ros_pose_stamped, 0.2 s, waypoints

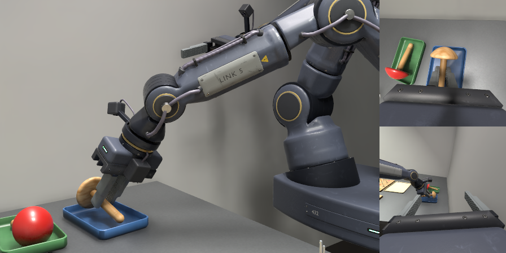R 263 -335 291, 98 -6 -20, -1 -98 22, 110. L 568 -261 43, 29 -45 -85, -96 -9 -28, 15. Camera 953 441 307, -63 -76 -16, -77 64 0
right_pose: {position: {x: 0.2630, y: -0.3351, z: 0.2909}, orientation: {x: 0.773, y: 0.065, z: 0.624, w: 0.091}}
right_gripper: {position: 0.1100}
left_pose: {position: {x: 0.5677, y: -0.2612, z: 0.0430}, orientation: {x: 0.687, y: -0.672, z: 0.272, w: 0.061}}
left_gripper: {position: 0.0149}

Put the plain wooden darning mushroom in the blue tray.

right_pose: {position: {x: 0.2627, y: -0.3351, z: 0.2910}, orientation: {x: 0.773, y: 0.065, z: 0.624, w: 0.091}}
left_pose: {position: {x: 0.5671, y: -0.2621, z: 0.0330}, orientation: {x: 0.686, y: -0.672, z: 0.272, w: 0.061}}
left_gripper: {position: 0.0000}
